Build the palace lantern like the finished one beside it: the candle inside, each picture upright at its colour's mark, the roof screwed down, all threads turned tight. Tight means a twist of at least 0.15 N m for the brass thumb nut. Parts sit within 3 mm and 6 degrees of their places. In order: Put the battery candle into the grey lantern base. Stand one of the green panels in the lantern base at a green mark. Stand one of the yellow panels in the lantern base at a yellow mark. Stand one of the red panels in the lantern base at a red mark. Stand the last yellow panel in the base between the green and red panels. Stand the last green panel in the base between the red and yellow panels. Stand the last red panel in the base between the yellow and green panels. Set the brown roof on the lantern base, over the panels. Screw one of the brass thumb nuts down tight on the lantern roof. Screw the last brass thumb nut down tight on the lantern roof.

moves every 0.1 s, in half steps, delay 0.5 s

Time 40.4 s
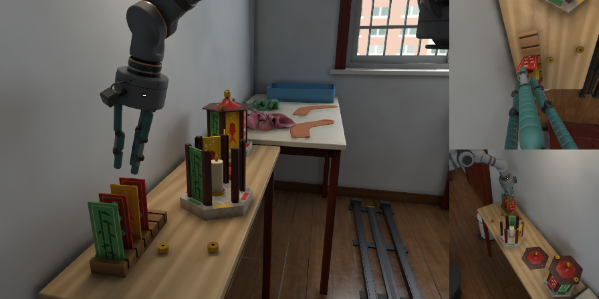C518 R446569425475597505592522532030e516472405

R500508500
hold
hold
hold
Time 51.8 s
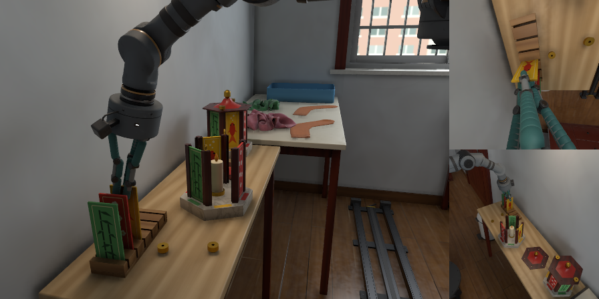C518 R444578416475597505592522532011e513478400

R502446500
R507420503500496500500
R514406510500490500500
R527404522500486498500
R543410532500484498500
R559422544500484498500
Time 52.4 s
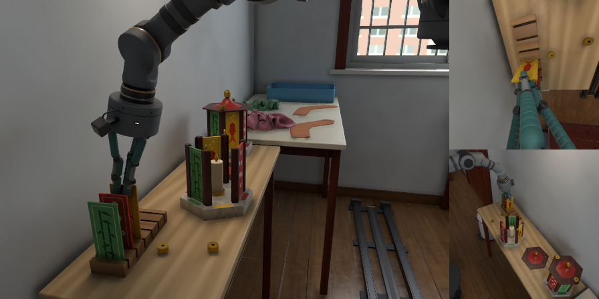C518 R444574416475597505592522532010e514473399

R568432551500484498500
R575442556498484498500e559436548
R577448560498484498500e562444552
R579454561500484498500
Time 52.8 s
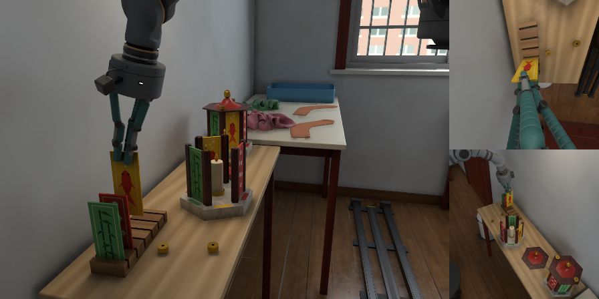C518 R448554419474597504589522539010e520456402

R581456559500484498500
R581456557499484496500
R579456561497484496500
R580460563498484498500
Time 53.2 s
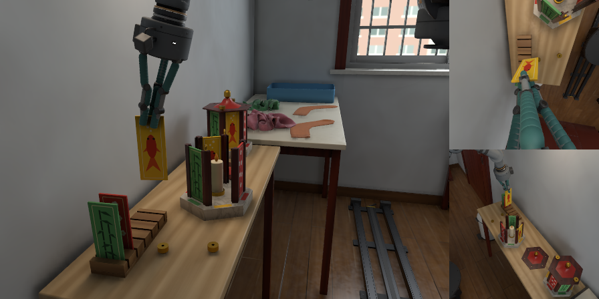C518 R463540430474596501584523549010e533441411

R577470560500484500500
R557500542500486500500
R531528522500492498500
R509528509500496498500
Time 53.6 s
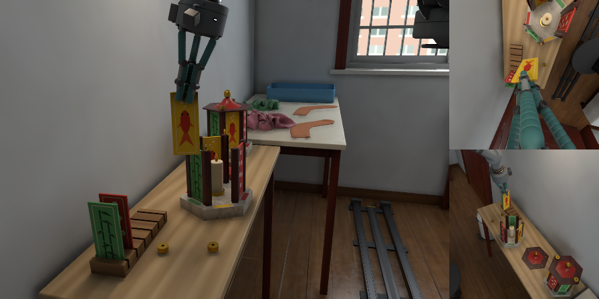C518 R480530443474597498578522559010e547432419

hold
hold
hold
R502500500
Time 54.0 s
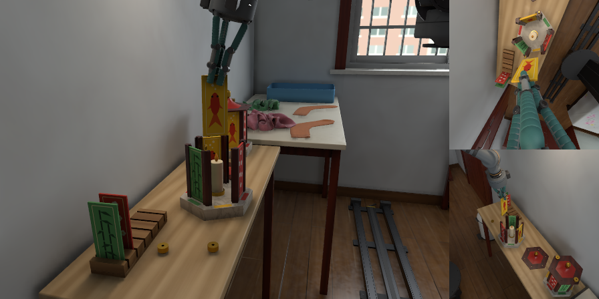C518 R494526454474596494571523567010e555430426

R500506500
R500510500
R502510500
R504510499
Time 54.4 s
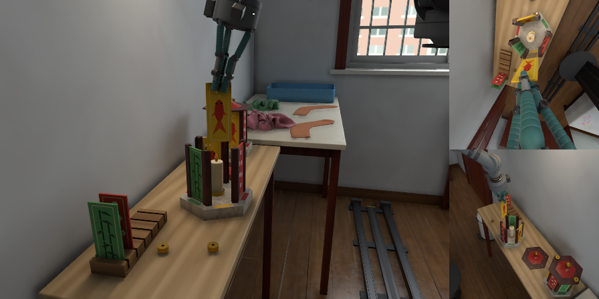C518 R495529455475597494570522568010e554430427

R502512502
R502512502500502500500
R502512500
R502510498
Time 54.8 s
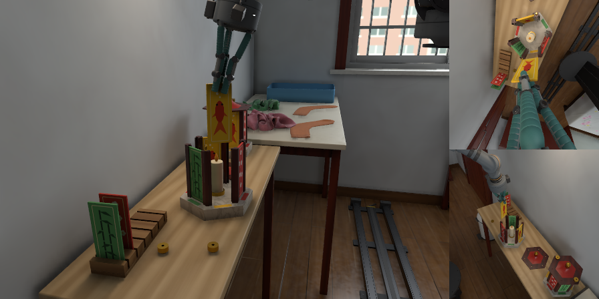C518 R495530455475597494570522568010e554430427

R500510500
R500510500
R500508500
R500504500
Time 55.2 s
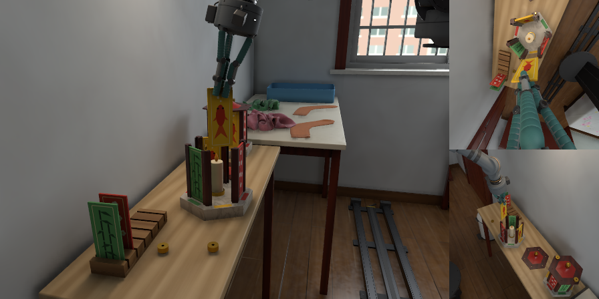C518 R496533455475597494571522567010e554431428

hold
R500500500
hold
R500514500
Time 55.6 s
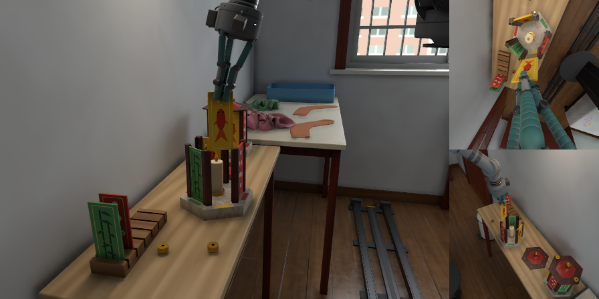C518 R496535455475597494571522567010e553432428

R500538500
R500562500
R500574500
R500580500
R500582500
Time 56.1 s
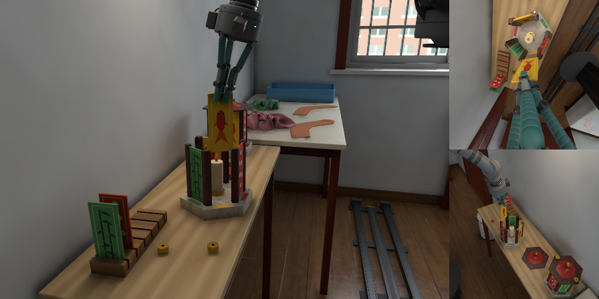C518 R496536455475597495571522567010e553432428

R500580500
R500578500
R500564500
R500544500500500500508
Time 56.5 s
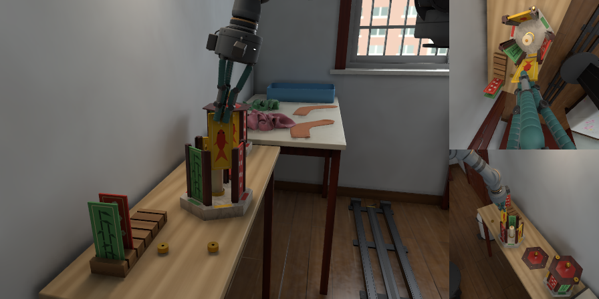C518 R496552455475597494571522567010e547439433

R500522500
R500508500
R500502500
hold
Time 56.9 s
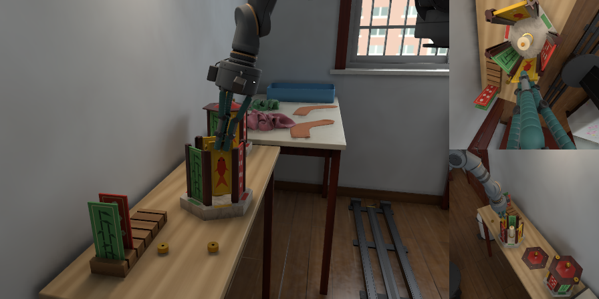C518 R496569455475597495571522567010e541449437

hold
R500496500
R502472500
R497448496
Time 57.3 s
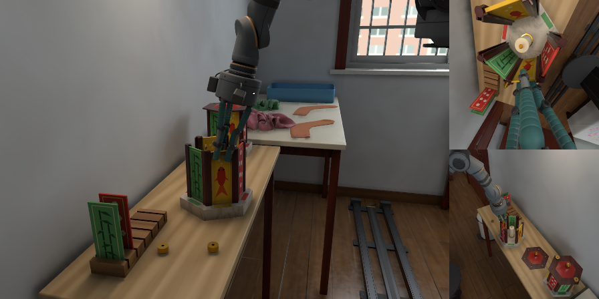C518 R495572455475597495571522567019e540452438

R479436479500506500500
R459442455500512498500
R438464434500514498500
R426488424500516500500
R424498420500516500500
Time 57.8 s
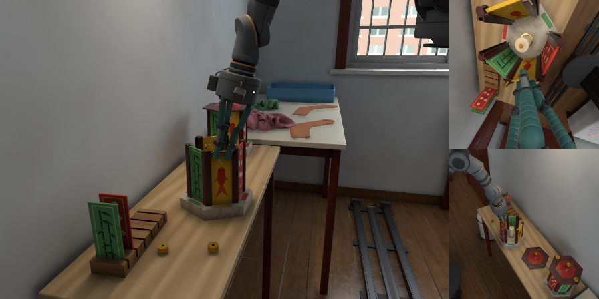C518 R495568455475597495571522567019e542448436

R424498422500516500511
R424496422500516500500
R424498420500516502500
R424498420500516502500
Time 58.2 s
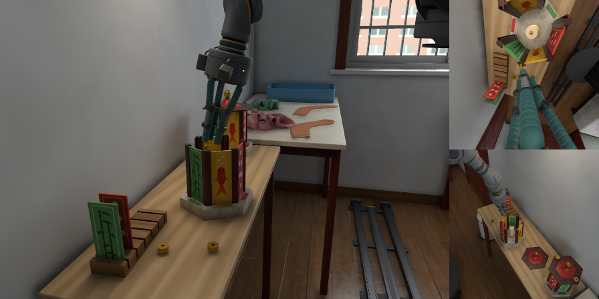C518 R485557444475597496576522561019e537443423

R426498422500516502500
R426498422500516502500
R426500424500514502500
R425506424500514502500
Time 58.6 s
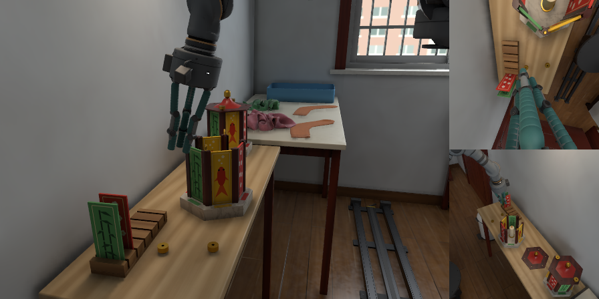C518 R469557427475597499583522551029e527447409

R431518429500516502500
R455534452500512502500
R479542479500506502500
R492528499
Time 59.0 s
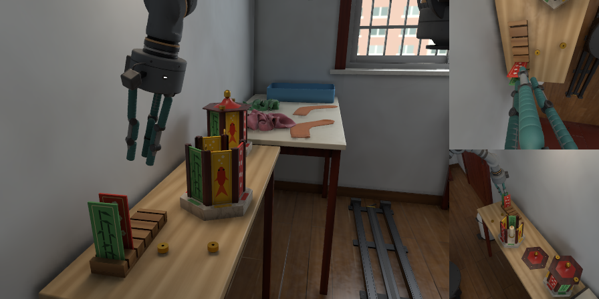C518 R453557410475597502589522541030e519455395

hold
R500500502500500502500
hold
hold
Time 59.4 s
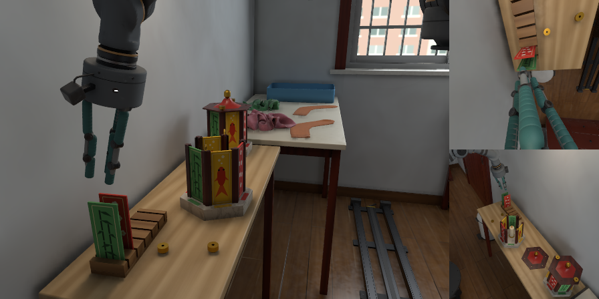C518 R441562397476597505592521532030e513468386

R498518498
R495538497
R495546497
R496544499500502502500
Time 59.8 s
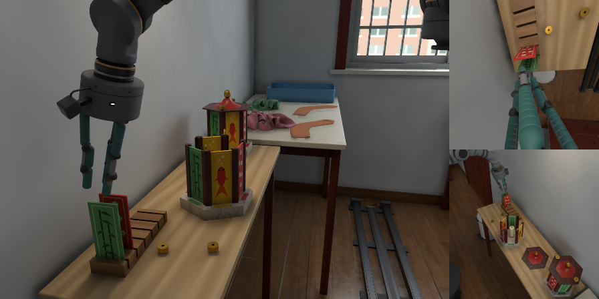C518 R441565397475597505592522532030e512469386

R498536502
R503528506500500500479
R501516504
hold
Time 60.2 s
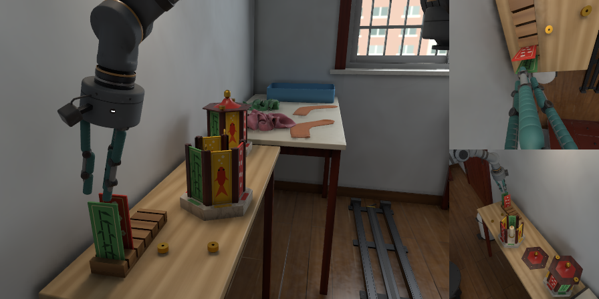C518 R440571396475597505592522532030e511474386

hold
R500500500
hold
hold
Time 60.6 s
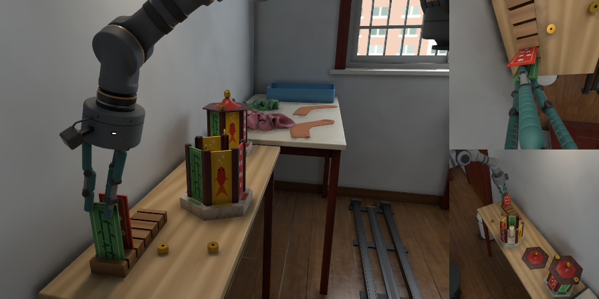C518 R440577397475597506592522531029e511479387

R500500500500500500497
hold
hold
R500474500
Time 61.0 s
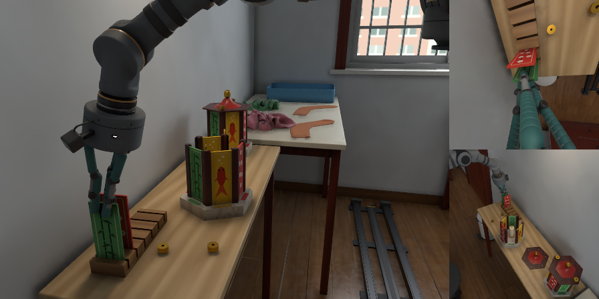C518 R440578397475597506592522531011e511479387

R500446500
R500418500500504500500
R502404500500508500500
R502396500500512500500
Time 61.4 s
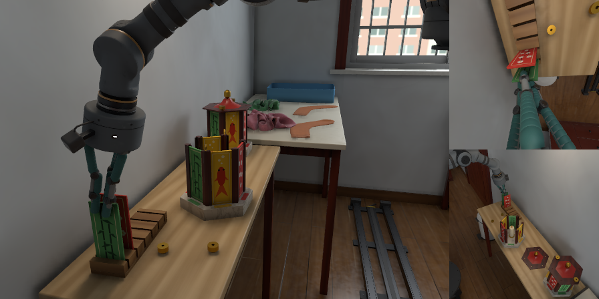C518 R440578397475597506592522531011e511479387

R502394502498514498500
R507394509500514498500
R515398520500512498500
R530410540500514498500
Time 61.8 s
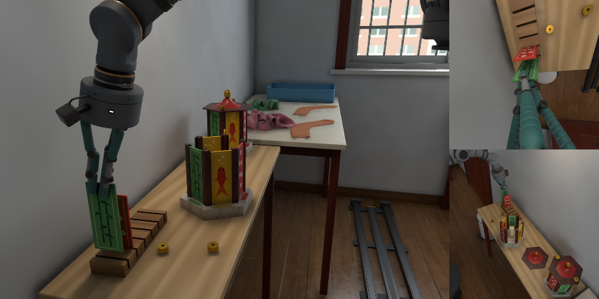C518 R440562397474596506593523529010e513467386

R543426561500514498500
R553446575500514498500
R560462582500514498500
R565478586500514498500
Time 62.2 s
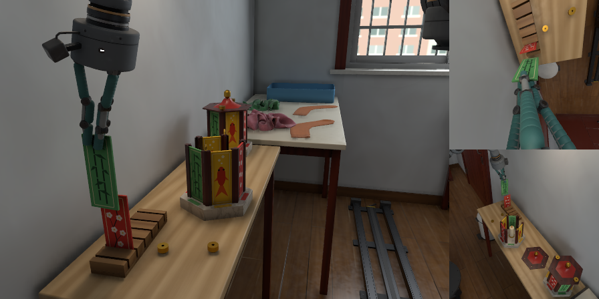C518 R441539399475597508595523520010e517455385

R565486586500512498500
R563492586500512498500
R563494588500514500500
R565496588500514500500
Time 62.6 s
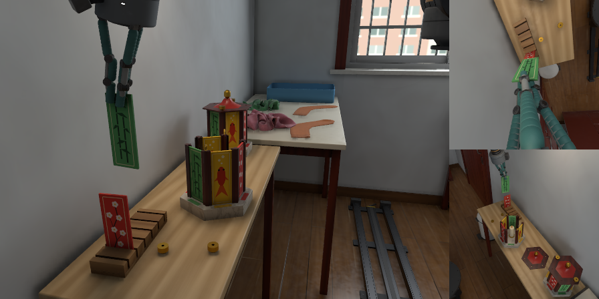C518 R452526414477597511597522509010e526443392

R565496588500514498500
R565496586500514498500
R565496588500514500500
R565496588500512500500
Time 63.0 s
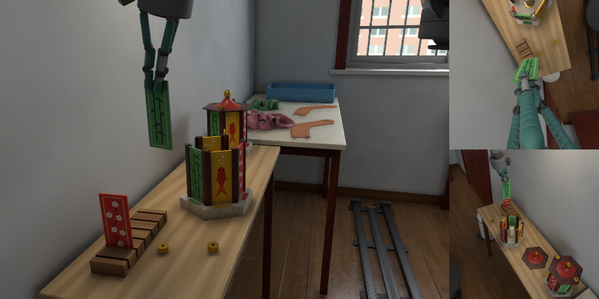C518 R466524433478597512597522500010e535436402

R565496586500512498500
R565496588502514498500
R563496588502514500500
R563502586500514500500
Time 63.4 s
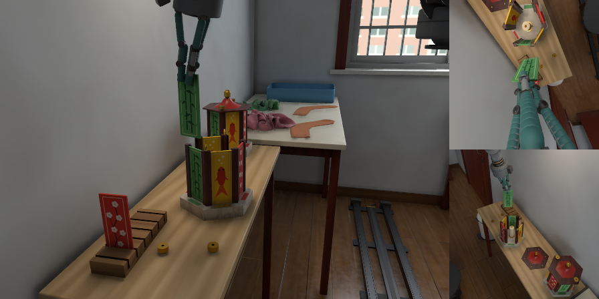C518 R480523452479597515597522490010e543432411

R558510579500512500500
R537528549502510502500
R515542520502508502500
R500530500
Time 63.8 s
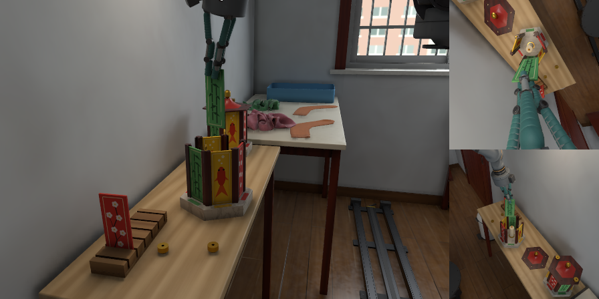C518 R494522471481597517595522480010e550432421

R497510496
hold
hold
R500500500
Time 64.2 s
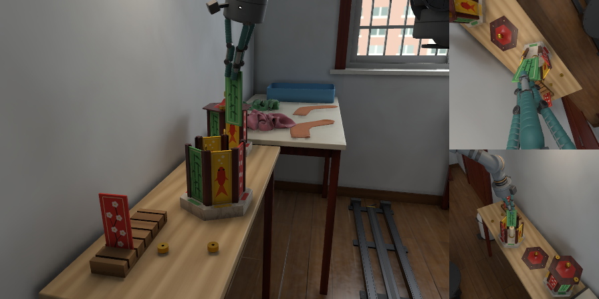C518 R503528483481597518593523473010e553434428

R498506500
R498510500
R500512500
R502510500
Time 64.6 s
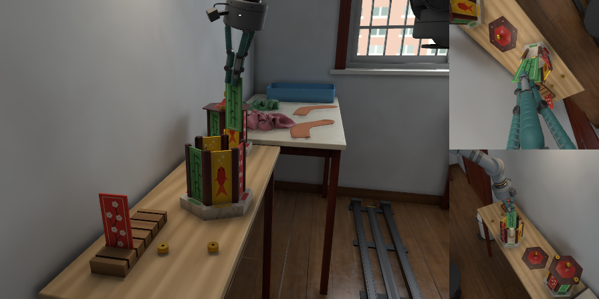C518 R503529482482596519593523472010e552434428

R500510500
R500510500500498498500
R500512500
R500512502
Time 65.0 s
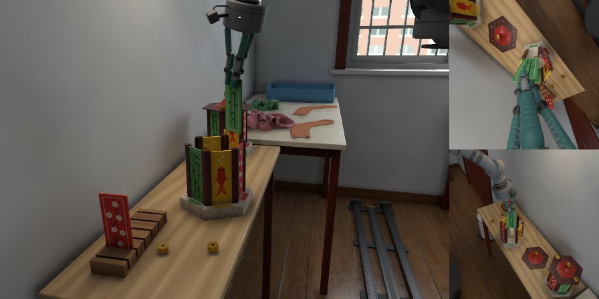C518 R503531482482596519593523473010e552435428

R500512500
R500510500
hold
hold
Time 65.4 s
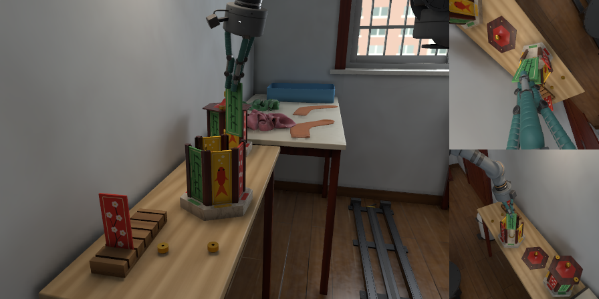C518 R503533482482597519594522473010e551436429

R500504500
R500524500
R500546500
R500566500
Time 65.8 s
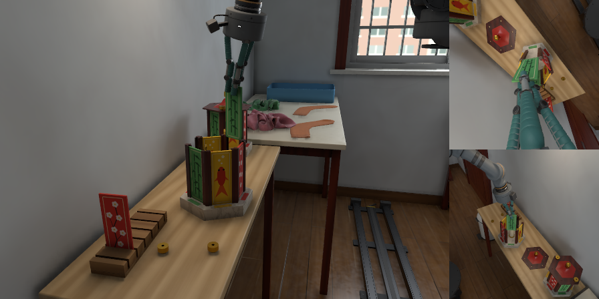C518 R503535482482597519594522473010e551437430

R500578500
R500582498
R500582498
R500580500
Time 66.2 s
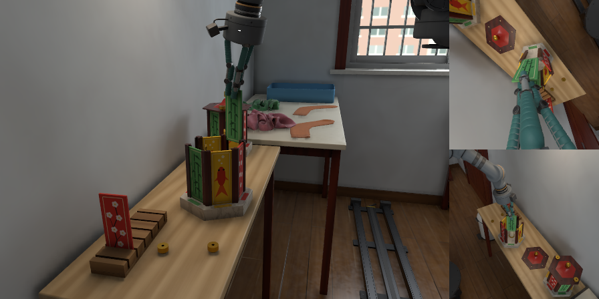C518 R503540482482597518594522473010e549439431

R500574500
R500556500500500502500
R500534500500500502508
R502518498
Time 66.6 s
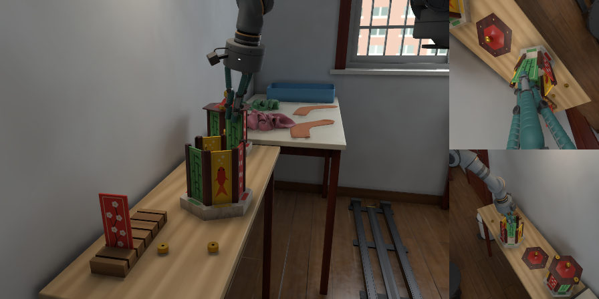C518 R503558482483597518594522473010e545448435

hold
hold
R500500500
hold
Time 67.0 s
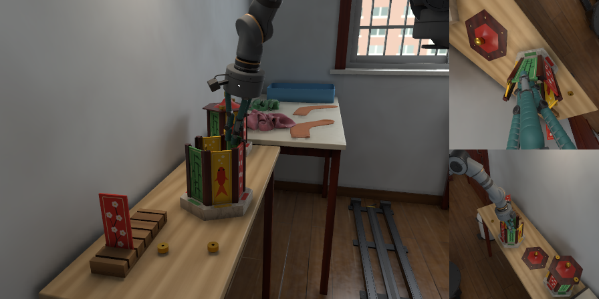C518 R503571482482597518594522473012e542456439

hold
R500474500
R498446498
R488426486498494500500
R475424467498488498500
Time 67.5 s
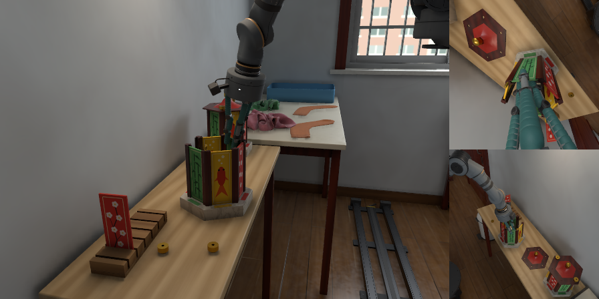C518 R503571482482597519594523473019e542456439

R456444446500484498500
R441470428500482498500
R434490419500482498500
R434500417500482500500
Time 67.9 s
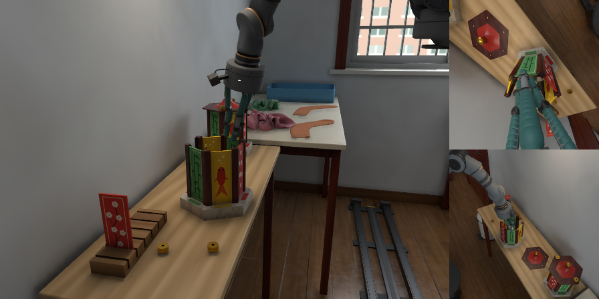C518 R501559480481597518594523476019e544449436

R436504416500482500500
R436502418500484500511
R432502417498482500500
R434504417498482500500
